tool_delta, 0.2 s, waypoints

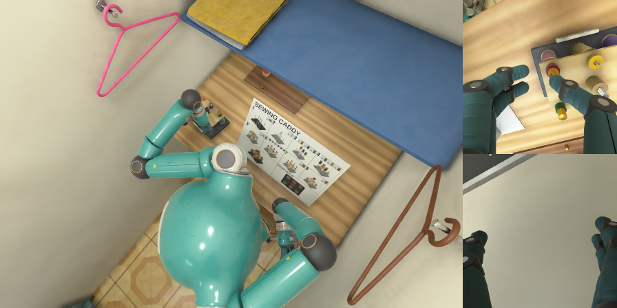R 89 965 -159, 6 1 -100, 36 93 4, 126, tips 0 -75 146, 12 74 147, -12 74 147. L -235 947 431, 0 100 1, -42 -1 91, 24, tips 0 20 145, 12 -21 147, -12 -21 146. Base. Camera 1073, -12 95 29, 99 13 0

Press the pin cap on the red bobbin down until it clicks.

R500499499500500500500 L499499491502500500514t500513504i500499500m500499500 B500500500
